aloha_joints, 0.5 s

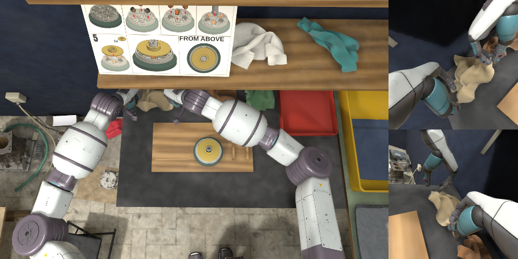R joints 91 19 -70 80 49 -62 26, 859 84 74, 0 0 -100, 85 53 0, 0, tips 25 55 153, 30 75 154, 6 62 154. L joints 94 46 -73 80 68 -51 11, 891 256 72, 0 0 -100, -92 40 0, 38, tips 22 -29 153, 30 -87 155, 6 -87 154. Torso joints 450. Base. Camera 433 66 1209, 25 -4 -97, -14 -99 0
[1.634, 0.798, -1.282, 1.398, 1.190, -0.889, 0.199, 0.32, 0.022, -0.029, 0.153, 0.030, -0.087, 0.155, 0.006, -0.087, 0.154, 1.591, 0.335, -1.225, 1.390, 0.863, -1.085, 0.454, 0.00, 0.025, 0.055, 0.153, 0.030, 0.075, 0.154, 0.006, 0.062, 0.154, 0.450, 0.000, 0.000, 0.000]

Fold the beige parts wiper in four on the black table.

[1.600, 0.789, -1.288, 1.424, 1.017, -0.897, 0.445, 0.31, 0.022, -0.029, 0.153, 0.030, -0.087, 0.155, 0.006, -0.088, 0.154, 1.590, 0.335, -1.225, 1.390, 0.863, -1.085, 0.454, 0.00, 0.023, 0.069, 0.147, 0.030, 0.068, 0.151, 0.007, 0.057, 0.151, 0.450, 0.000, 0.000, 0.000]
